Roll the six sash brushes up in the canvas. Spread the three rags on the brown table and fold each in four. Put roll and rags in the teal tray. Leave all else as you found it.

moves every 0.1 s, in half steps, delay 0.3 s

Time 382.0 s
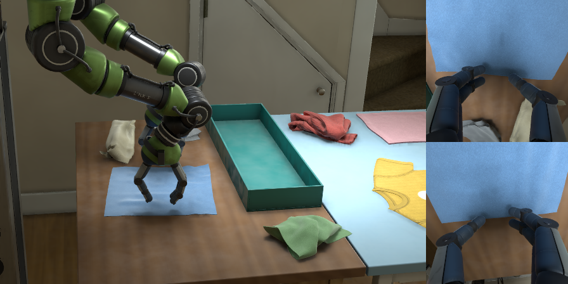C524 R473691598501600500600499509040t500471645i512528646m488528646e422591568 L469690655500600500400500491040t500529645i512472646m488472647e415591675

R499502498 L498504501
R499508498500502500500 L500510500
R499516498 L500516500500502500500
R499522498500504500500 L500522500500504500500
R497526499500504500500 L500524500500504500500
R497526499500504500500 L500524500500504500500
R497522499 L500520500
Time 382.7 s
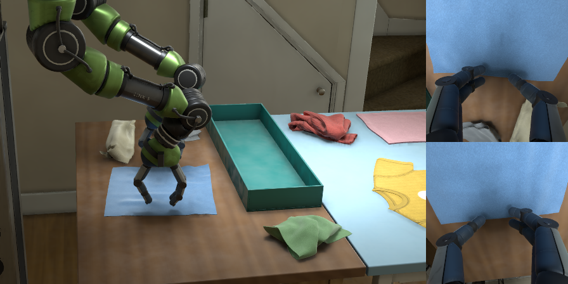C524 R473693597500600500600500508040t500471645i512528646m488528646e424591569 L470693655500600500400500492040t500529645i512472646m488472647e417591675

R499516498500502500500 L499516498
L497510499
hold
hold
hold
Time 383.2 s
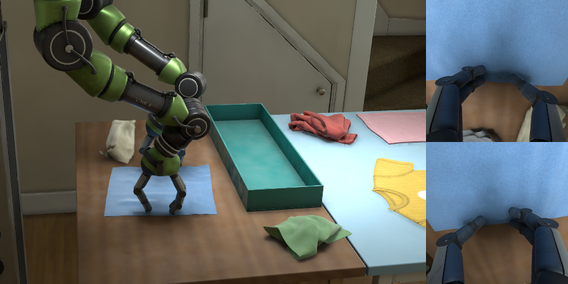C524 R473697597500600500600500505040t500470645i512528646m488528646e426591570 L470697654500600500400500494039t500529645i512472646m488472646e421590674

Rt500504500i500496500m500496500 Lt500496500i500504500m500504500
hold
R497504499t500504500i500496500m500496500 Lt500496500i500504500m500504500
Rt500504500i500496500m500496500 Lt500496500i500504500m500504500
Rt500504500i500496500m500496500 Lt500496500i500504500m500504500
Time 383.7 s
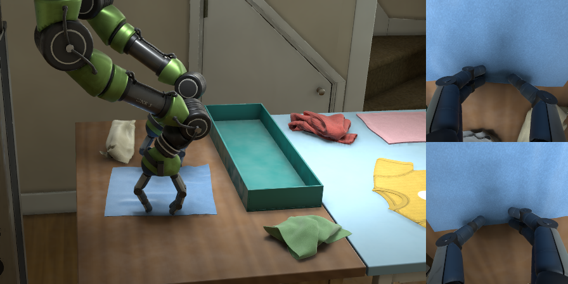C524 R473697597500600500600500505036t500472645i512525646m488525646e426591570 L470697654500600500400500494035t500526645i512475646m488474646e421590674

Rt500504500i500496500m500496500 Lt500496500i500504500
Rt500504500i500496500m500496500 Lt500496501i500504501m500504501
Rt500504501i500496501m500496501 Lt500496501i500504501
Rt500504501i500496501 Lt500496500i500504500m500504500
Rt500504500i500496500m500496500 Lt500494500i500506500m500505500
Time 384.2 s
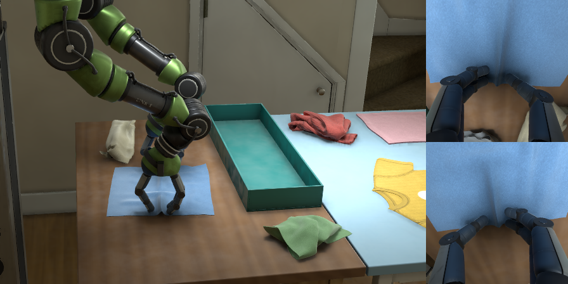C524 R473697597500600500600500505026t500477645i512520646m488520646e426591570 L470697654500600500400500494025t500521645i512480646m488479646e421590674

Rt500505500i500495500m500495500 Lt500494500i500506500m500505500
Rt500505500i500495500m500495500 Lt500495500i500505500m500504500
Rt500504500i500495500m500495500 Lt500495500i500505500m500505500
Rt500504500i500495500m500495500 Lt500495500i500505500
Rt500504500i500495500m500495500 Lt500495500i500505500m500504500
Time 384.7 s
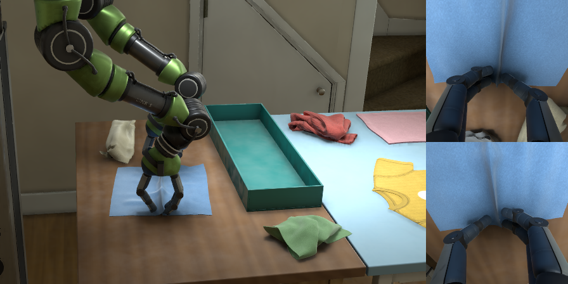C524 R473697597500600500600500505014t500483645i512514647m488514646e426591570 L470697654500600500400500494011t500514646i512487647m488485646e421590674

Rt500504500i500495500m500496500 Lt500495500i500505500m500504500
Rt500504500i500495500m500496500 Lt500495500i500505500m500504500
Rt500504500i500495500m500496500 Lt500495500i500506500m500505500
Rt500505500i500495500m500496500 Lt500500499i500501500m500505500
Rt500501500i500500499m500495500 Lt500500499i500501499m500506500
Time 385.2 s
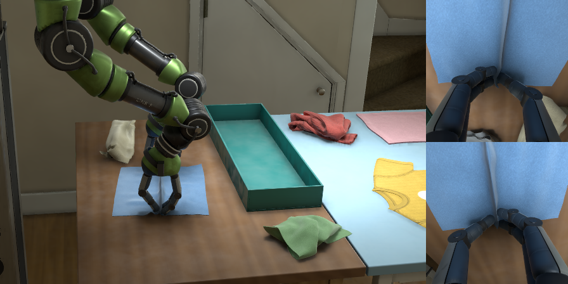C524 R473697597500600500600500505002t500488645i512507646m488507646e426591570 L470697654500600500400500494000t500508646i512492647m488489647e421590674

Rm500495500 Lm500507499
Rt500502499i500499499m500496499 Lm500507499
Rt500507498i500494499m500496498 Lt500495498i500505498m500504498
Rt500512495i500491497m500493496 Lt500490495i500509496m500507496
Rt500515493i500489495m500490495 Lt500486493i500512495m500510495
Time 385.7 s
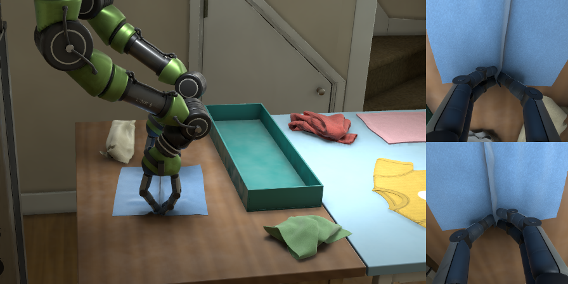C524 R473697597501600500600499505001t500488646i512507646m488505647e426591570 L470697654500600500400500494000t500509646i512492647m488494647e421590674

hold
Ri500490496
Rm500491496
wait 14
R495496498 L497496502
R495488498501500497500 L496488500501500497500
R497476499501500493500 L496476500502500495500
R497464499500500491500 L496466500501500493500
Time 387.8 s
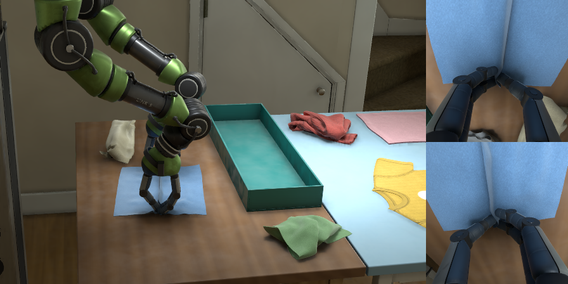C524 R473697597500600500600500505000t500491645i512505646m488504646e426591570 L470697654500600500400500494000t500508645i512493646m488494646e421590674

R497458499500500491500 L496460500500500491500
R497458499501500490500 L496460500501500490500
R500458500501498490500 L498460501501500490500
R503458501500498488500 L498460501501500490500
R503458501500498488500 L498460501500498488500
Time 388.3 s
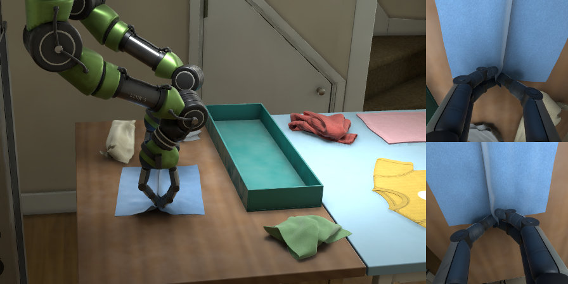C524 R473692597505600500600495505000t500491645i512504646m488504646e420591567 L470692654504600500400504494000t500508645i512493646m488494646e414591676

R503458501500498488500 L498460501500498488500
R503458501500498488500 L498460501500498488500
R504458500502498487500 L498460501500498488500
R505458502501498486500 L500460500502498487500
R507460501501498486500 L502460499502498487500
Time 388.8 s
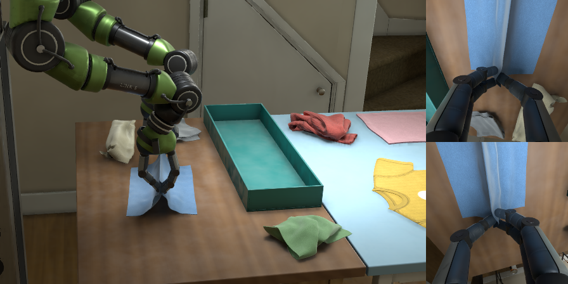C524 R474682597513599501599487506000t500491645i512504646m488504646e413590563 L470683655512599501401512493000t500508645i512493647m488494646e404591678

R511460503501496486500 L503460501501498486500
R513462502502496487500 L504460503501496486500
R515462503501496486500 L504462503501496486500
R518464504501496486500 L508462502501496486500
R521466504499494487500 L511464503501494486500
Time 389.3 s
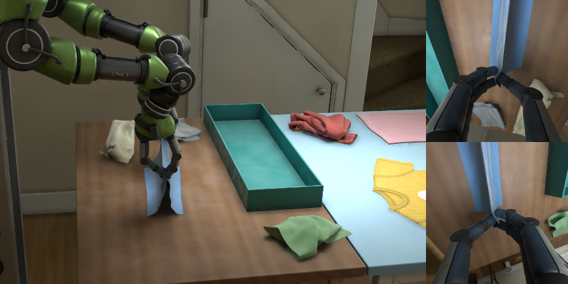C524 R476672598524597503597476508000t500491645i512504646m488504646e406589560 L471673655523597502403523492000t500508645i512493647m488494646e395591681

R525470504500494488500 L515466503501494486500
R524476502501496490500 L515472503501494490500
R520484503501496493500 L514480504501496493500
R511492503
L503496501501498497500
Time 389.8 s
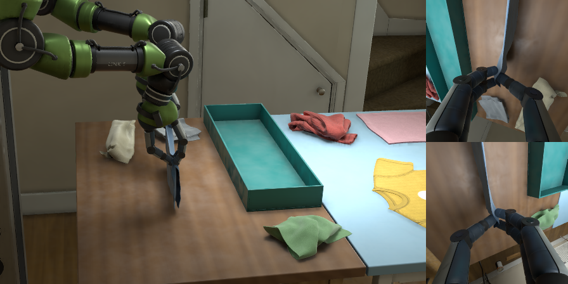C524 R481665598534594504593466512000t500491645i512504646m488504646e405588559 L473665655533594504406533488000t500508645i512493647m488494646e391590683

hold
hold
hold
hold
hold
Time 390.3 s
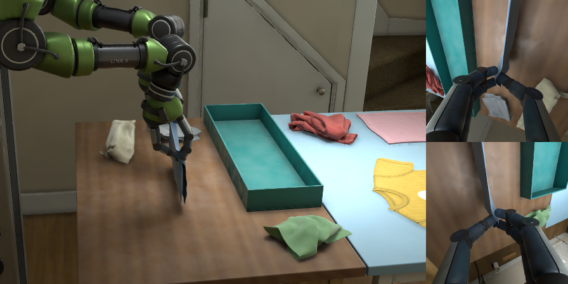C524 R484663599536593505592464513000t500491645i512504646m488504646e405589559 L475663656535593505408536487000t500508645i512493647m488494646e391590683

hold
hold
hold
hold
hold
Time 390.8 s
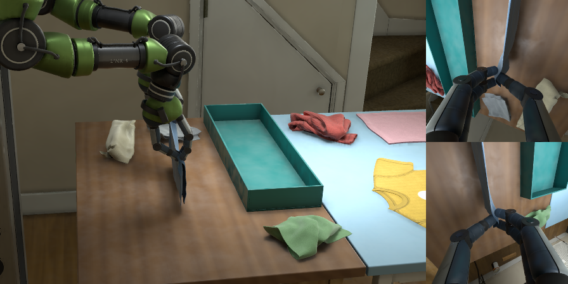C524 R484663599536593505592464513000t500491645i512504646m488504646e405589559 L475663656535593505408536487000t500508645i512493647m488494646e391590683

hold
hold
hold
hold
hold
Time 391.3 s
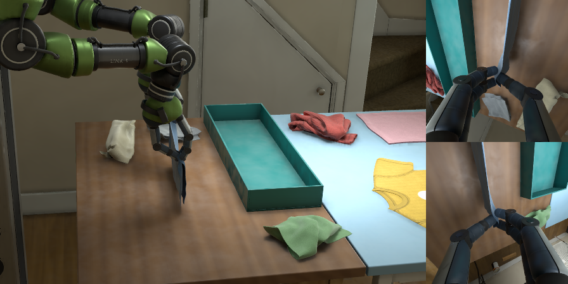C524 R484663599536593505592464513000t500491645i512504646m488504646e405589559 L475663656535593505408536487000t500508645i512493647m488494646e391590683

R495504498 L495504498
R489510497502500499500 L487510498
R482520496 L480520497499500498500
R476526495501498497500 L475526496501498497500
R474528494 L469528494
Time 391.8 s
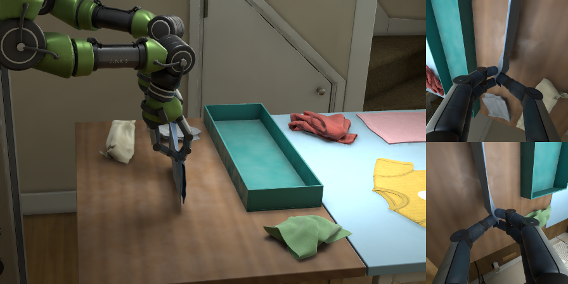C524 R483664599536593505592464513000t500491645i512504646m488504646e405588559 L475663656535593505408536487000t500508645i512493647m488494646e391590683

R472530495501498497500 L468530495501498497500
R472530495501498497500 L468530495
R472530495 L469530494
R474530494501498497500 L469530494499498498500
R471530493 L469530494
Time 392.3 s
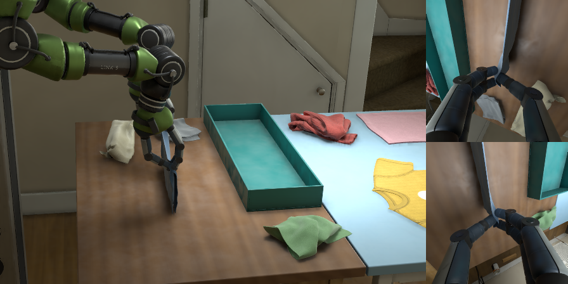C524 R478670598537593506592462514000t500491645i512504646m488504646e401587556 L468670655537593506408537486000t500508645i512493647m488494646e387589686

R471530493501498497500 L469530494501498497500
R472530495 L469530494
R472530495 L469530494501498497500
R472530495501498497500 L469528494
R471528493 L469528494499500498500
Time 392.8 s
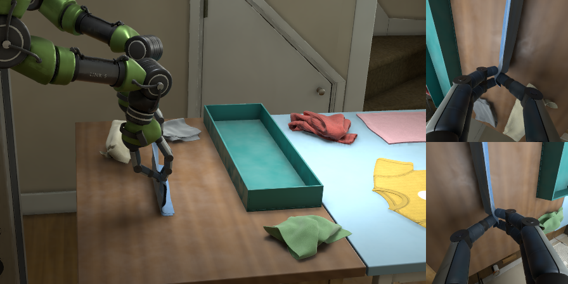C524 R472677597539592506591461515000t500491645i512504646m488504646e399586553 L462676653538592507409539485000t500508645i512493647m488494646e385589688

R471528493 L468528493499500498500
R471528493 L468528493
R469528494502498499500 L467528494499498498500
R469528494501498497500 L467528494
R469528494 L465528495499498498500
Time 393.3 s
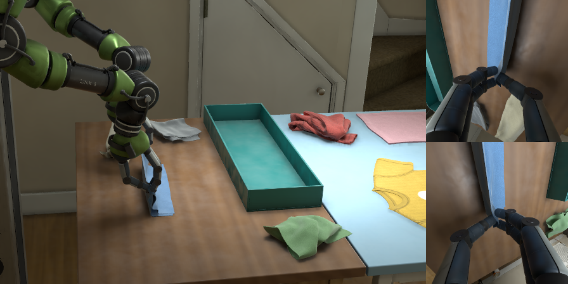C524 R465684595540591507590460516000t500491645i512504646m488504646e398585549 L455684652539592507410540484000t500508645i512493647m488494646e383588692

R469526494 L467526494
R468524493 L467526494501500497500
R467524494502498499500 L467524494
R467524494 L465524495
R465522495 L464522493
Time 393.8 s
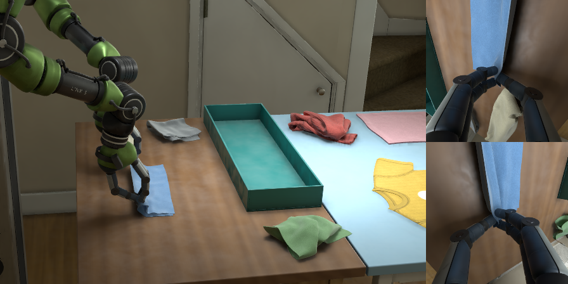C524 R459690594541591508589458516000t500491645i512504646m488504646e398584545 L447690650541591508411541483000t500508645i512493647m488494646e383587696

R467518494 L464520493
R469514494 L468514495500498500500
R476508495 L475510496
R486504496 L485504497
hold
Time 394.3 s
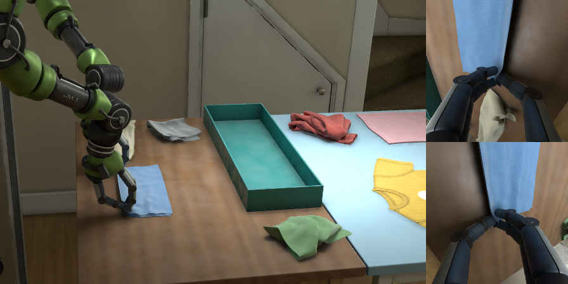C524 R451695593542591508589458517000t500491645i512504646m488504646e400583540 L440695649541591508411542483000t500508645i512493647m488494646e385587700

hold
hold
R496500500499500498500i500492496 L497500499i500510496m500509496
R493498499t500505497i500499498m500498498 L495498498t500495497i500503498m500502498
R490498499t500492499i500512500m500512500 L492498498t500509500i500491500m500490500
R492496498t500483501i500520501m500520501 L492496498t500518501i500482500m500481500
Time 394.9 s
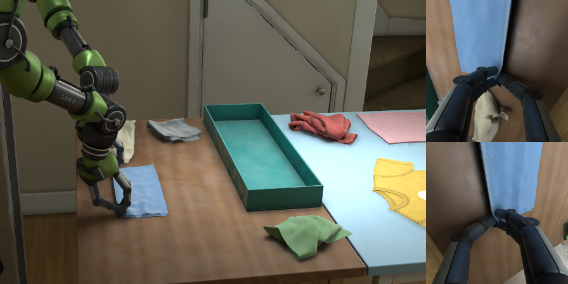C524 R450695592541591508589458517000t500491645i512504646m488504646e401582538 L438695649541591509411542482000t500508645i512493647m488494646e386587701

R493496499t500482501i500520501m500520501 L492496498t500520501i500481500m500481500
R493496499i500512501 L493496499t500512500i500488500m500488500
R491496500t500496500 L493496499t500505500
R490498499m500502500 L493498499
Ri500501500 L493498499
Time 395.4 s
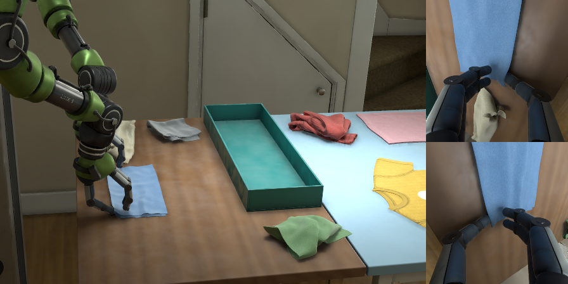C524 R448695592542590508589457517026t500477645i512521646m488520647e402582536 L436695648541591509411542482026t500523645i512479646m488479646e386586702

hold
hold
hold
R501488497 L499490498498496501500t500504500i500496500m500496500
R503474496 L501478497496492500500
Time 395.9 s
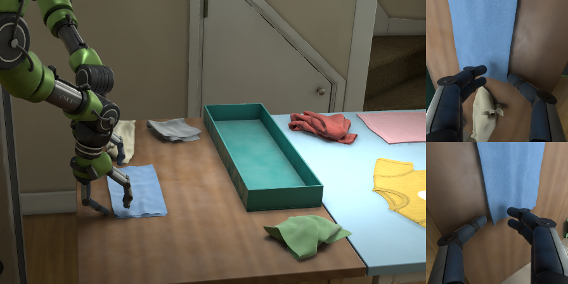C524 R446694592542590508589457517036t500473645i512526647m488526647e403581534 L435694648541591508411542482036t500527645i512474646m488474646e387586703

R510460490501500497500 L502464492492482502500t500503500
R520454486503502494500 L507458487489474504500
R530452481502502492500 L511458482487466505500
R538456478504502491500 L513464481488464507500
R546462476503502489500 L514470480488464507500
